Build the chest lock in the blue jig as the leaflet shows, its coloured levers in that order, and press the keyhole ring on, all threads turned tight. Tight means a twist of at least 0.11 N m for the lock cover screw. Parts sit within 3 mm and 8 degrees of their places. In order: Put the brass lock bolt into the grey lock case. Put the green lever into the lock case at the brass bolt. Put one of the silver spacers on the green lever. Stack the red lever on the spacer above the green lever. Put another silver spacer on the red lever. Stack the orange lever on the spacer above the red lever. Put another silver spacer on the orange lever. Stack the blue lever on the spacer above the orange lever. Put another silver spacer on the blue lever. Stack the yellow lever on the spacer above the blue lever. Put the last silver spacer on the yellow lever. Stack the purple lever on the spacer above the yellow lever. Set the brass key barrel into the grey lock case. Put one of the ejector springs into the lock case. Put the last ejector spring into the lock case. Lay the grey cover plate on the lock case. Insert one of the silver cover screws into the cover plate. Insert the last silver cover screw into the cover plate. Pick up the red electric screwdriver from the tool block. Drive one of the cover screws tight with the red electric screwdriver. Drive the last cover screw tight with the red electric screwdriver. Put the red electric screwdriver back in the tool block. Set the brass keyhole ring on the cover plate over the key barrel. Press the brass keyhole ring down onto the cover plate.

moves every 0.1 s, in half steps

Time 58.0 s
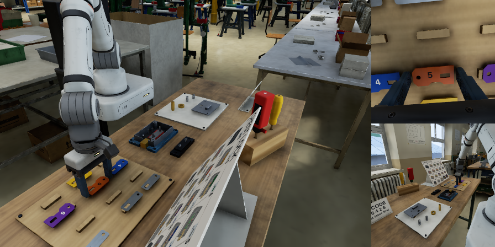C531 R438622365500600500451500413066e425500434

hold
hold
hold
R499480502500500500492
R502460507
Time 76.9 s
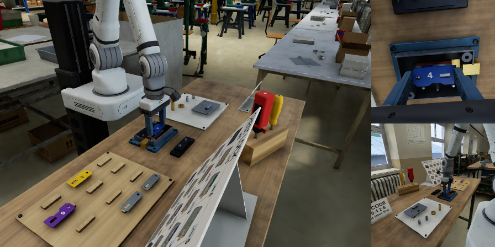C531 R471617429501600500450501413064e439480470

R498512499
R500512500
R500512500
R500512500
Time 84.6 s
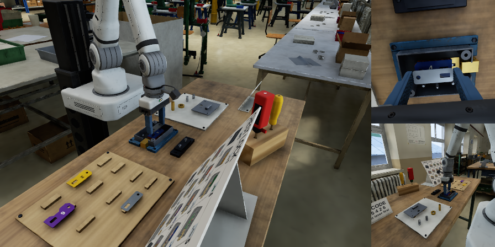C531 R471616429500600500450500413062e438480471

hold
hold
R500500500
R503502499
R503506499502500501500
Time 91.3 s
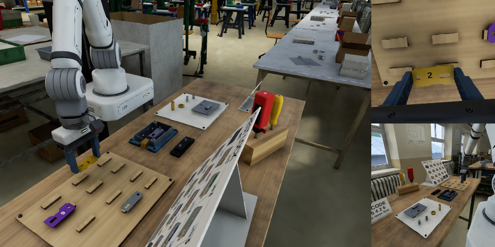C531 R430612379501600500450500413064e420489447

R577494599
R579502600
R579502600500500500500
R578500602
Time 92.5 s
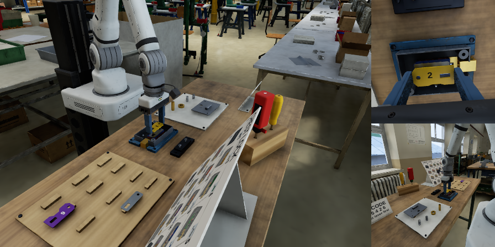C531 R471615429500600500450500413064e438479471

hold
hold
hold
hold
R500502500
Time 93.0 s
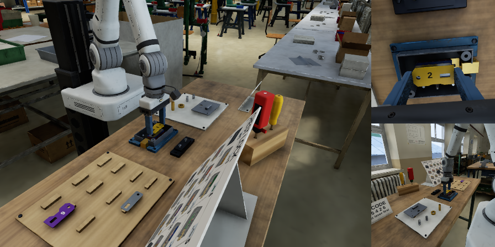C531 R471616429500600500450500413064e438480471

R501506498502500501500
R501510498
R500512500
R500512500
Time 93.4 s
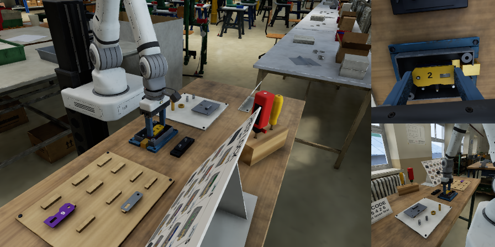C531 R471618429500600501450501413064e439481469

R500512500
R500512500
R500508500
R500504500
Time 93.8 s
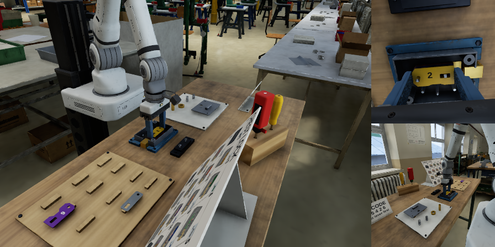C531 R471620429500600501450501413064e441482468

hold
R500500500500500500510
R500500500500500500505
hold
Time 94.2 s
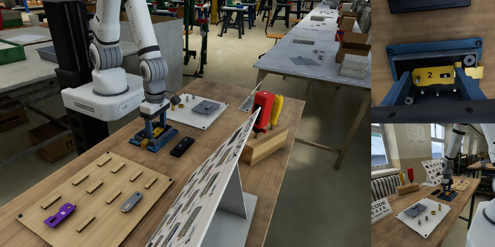C531 R471620429500600501450501413069e441482468

hold
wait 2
R500482500
R499466497
R496450480
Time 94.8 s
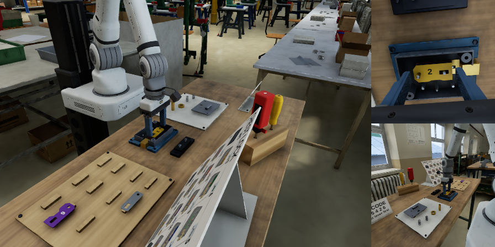C531 R471616429500600501450501413069e439480470

R496452454
R495468412
R493488382
R490498364
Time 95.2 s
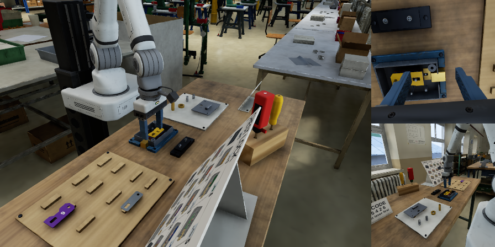C531 R470611410500600501450501413069e436481466

R489500362
R489498362
R490500360497500501500
R490500360
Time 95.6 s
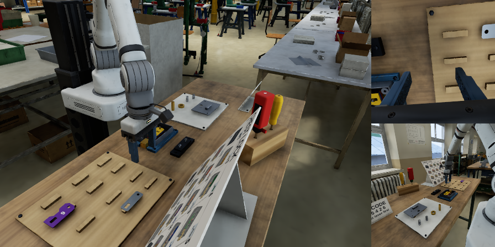C531 R467611383500600501450501413069e437490450

R491500362
R490500364
R491506375
R494520410
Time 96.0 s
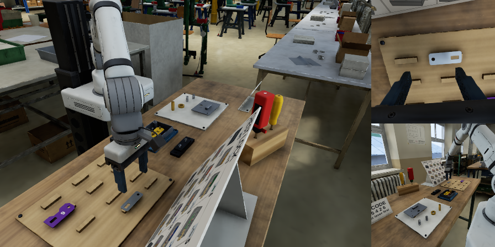C531 R464611357500600501450501413069e437503434

R498534449
R500528481
hold
hold
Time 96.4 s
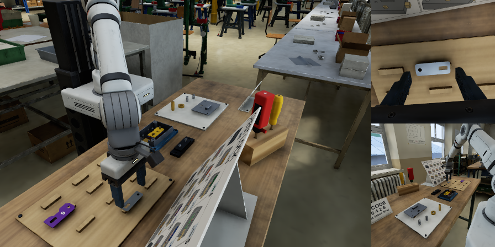C531 R464616353500600500450500413069e438510429

hold
hold
R500512500
R500524500499500497500
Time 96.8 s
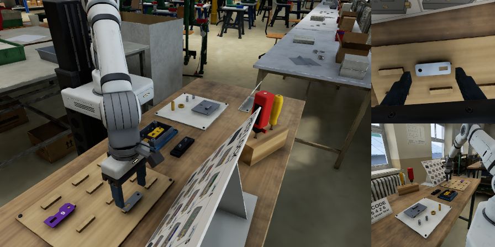C531 R464617353500600500450500413069e438510429

R500532500
R500530500
R500520500
R500510500
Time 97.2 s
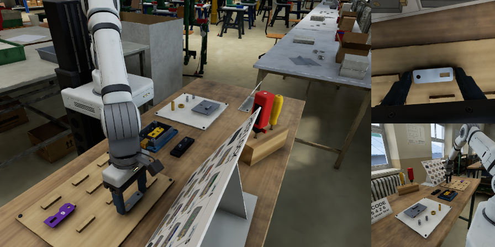C531 R464622353501600500450500413069e438512427

R500502500
R499500502500500500488
hold
R500500500
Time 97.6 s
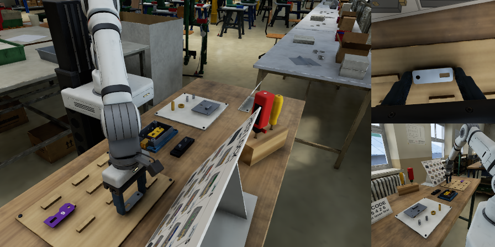C531 R464623352501600499450500413064e438512427

hold
hold
hold
R504500506500500500491
hold
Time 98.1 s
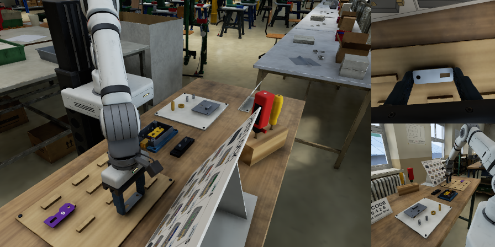C531 R463623352501600499450499413062e438512427

hold
R504480508
R503458516
R506440544
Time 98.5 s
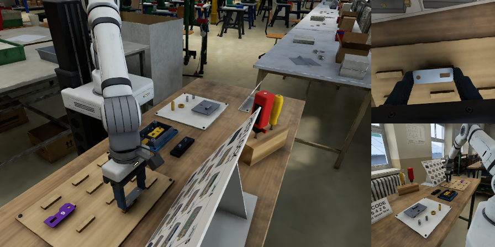C531 R464617354501600499450500413062e438510429

R505444575
R507464606
R508484623502500501500
R509498632
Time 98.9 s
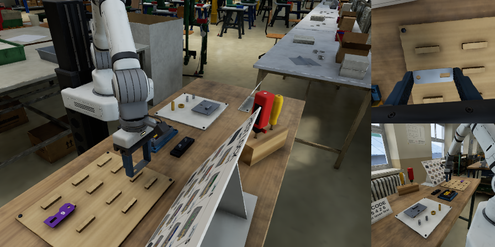C531 R466611375501600499450500413062e437496442

R509500632
R509500632
R509500632
R509502632
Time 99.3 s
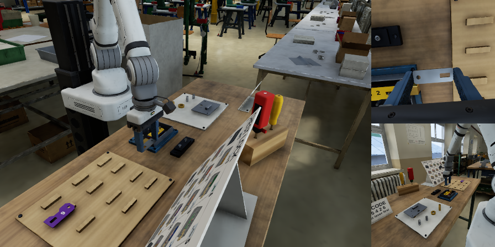C531 R469611401500600499450500413062e437486457

R510502630
R508502627
R508504616
R506518584
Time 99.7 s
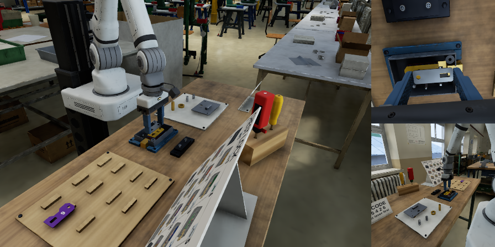C531 R471612426500600499450499413062e436479471

R503530547
R501526517
hold
R500500500
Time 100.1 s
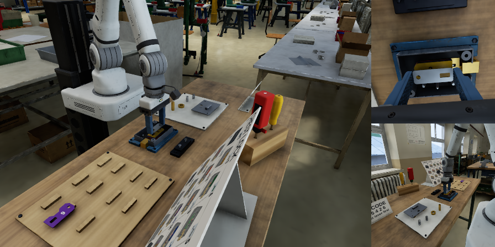C531 R471616430500600500450500413062e438480471

hold
hold
hold
hold
R500502500
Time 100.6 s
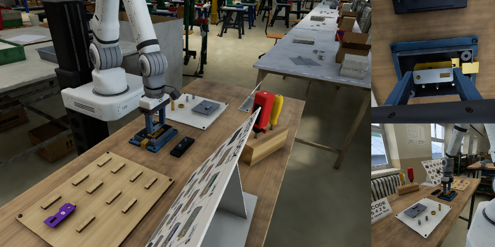C531 R471616429500600500450500413062e438480471

R500504500
R500508500
R500510500
R500512500
